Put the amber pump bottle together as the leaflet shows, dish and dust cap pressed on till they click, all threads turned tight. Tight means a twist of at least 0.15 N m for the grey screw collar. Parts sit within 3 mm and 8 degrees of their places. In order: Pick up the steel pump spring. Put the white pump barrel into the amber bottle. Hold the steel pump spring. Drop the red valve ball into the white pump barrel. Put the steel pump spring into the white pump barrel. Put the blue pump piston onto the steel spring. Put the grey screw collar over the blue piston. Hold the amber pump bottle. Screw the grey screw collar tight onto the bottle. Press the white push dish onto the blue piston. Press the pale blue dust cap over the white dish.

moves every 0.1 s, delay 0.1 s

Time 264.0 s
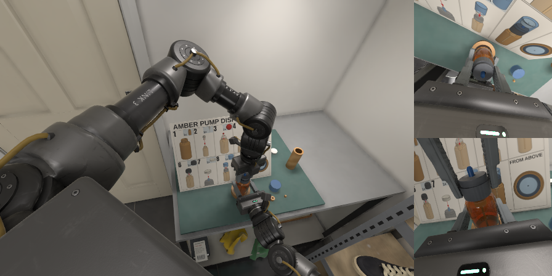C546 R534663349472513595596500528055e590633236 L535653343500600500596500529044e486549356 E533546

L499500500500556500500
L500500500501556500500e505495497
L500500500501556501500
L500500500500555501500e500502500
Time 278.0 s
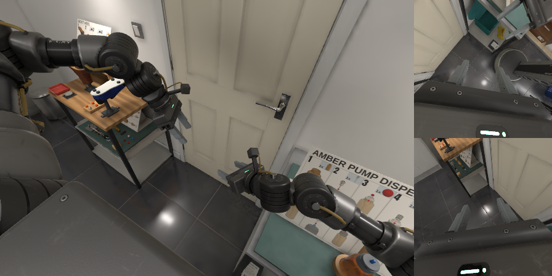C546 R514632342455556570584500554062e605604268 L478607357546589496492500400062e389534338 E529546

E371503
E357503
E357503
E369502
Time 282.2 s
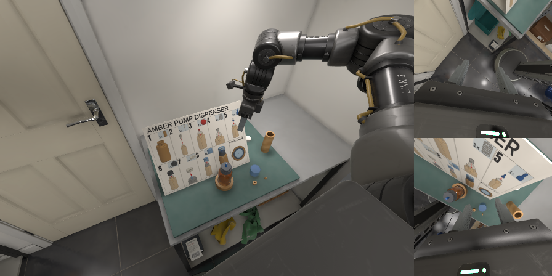C547 R536621382490599502536502593053e593537351 L381607280528588537579500439062e348533195 E471547

R539503534500504497500
R535511535501500500500
R532518538502497503500
R529522539503495505500
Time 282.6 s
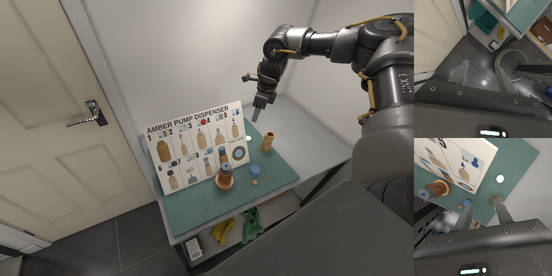C547 R552623397492600502540501592050e594536350 L381607280528588537579500439062e348533195 E471547

R526524538504494506500
R519530532503495505500
R511537524502496503500
R500545514502498502500
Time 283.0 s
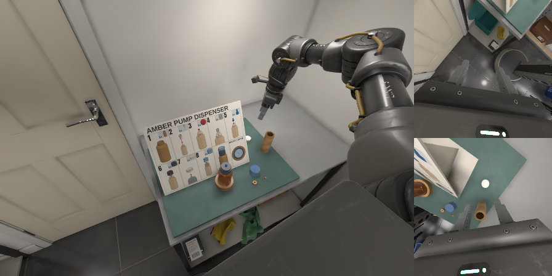C547 R561634412485599504533501594050e591543352 L380607280528589537579500439062e348533195 E471547

R492550507
R489554503
R488554501
R490548500
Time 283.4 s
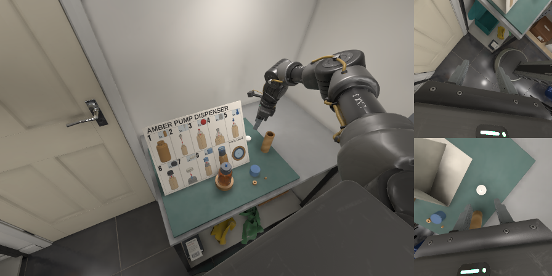C547 R559655415484599505532500595050e584556355 L381607280528589537579500439062e348533195 E471547

R492541500
R495529500
R498518499
R500508499
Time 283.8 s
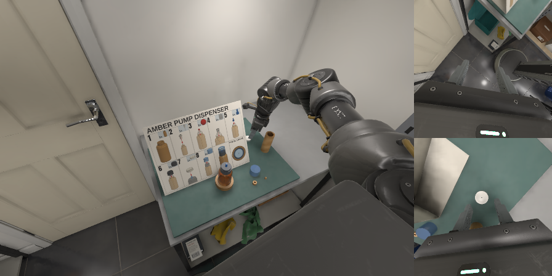C547 R557670415484598505532500595050e576568356 L381607280528589537579500439062e348533194 E471547

hold
hold
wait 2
R499500500
R499500501
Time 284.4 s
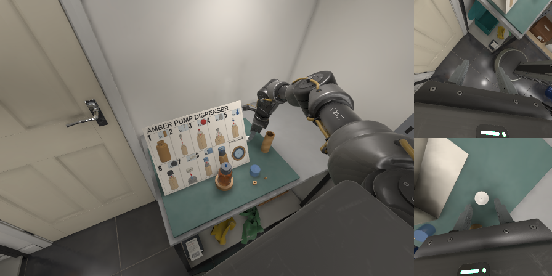C547 R557671415483598506532500595050e576570356 L381607280528589537579500439062e348533195 E471547

hold
hold
hold
R498504500
R495508500
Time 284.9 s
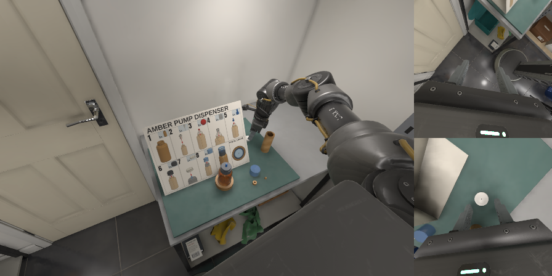C547 R557671415483598506532500595050e575570356 L381607280528589537579500439062e348533195 E471547

R493513501
R493515501500499499500
R495513501
R498508500500500500500
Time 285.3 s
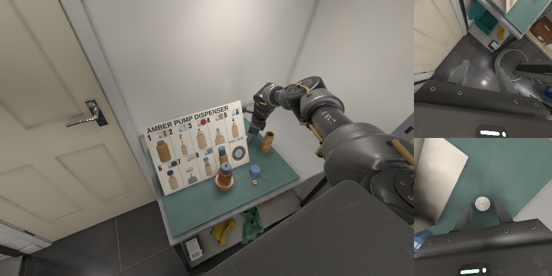C547 R554676416484599506531500595050e570574356 L381607280528589537579500439062e348533195 E471547

R501504500
hold
R500500500
R499500500500500500473
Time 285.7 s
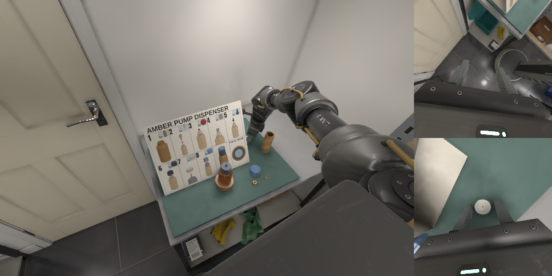C547 R554678416484599505531500595050e568577356 L381607280528589537579500439062e348533195 E471547

hold
hold
hold
hold
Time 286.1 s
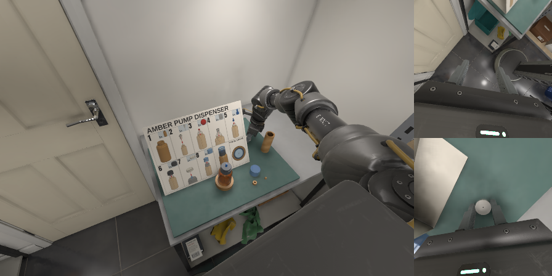C547 R554678416484599505531500595033e568577355 L381607280528589537579500439062e348533195 E471547

hold
R501492500
R502482500
R502468501500499500500
R503458501
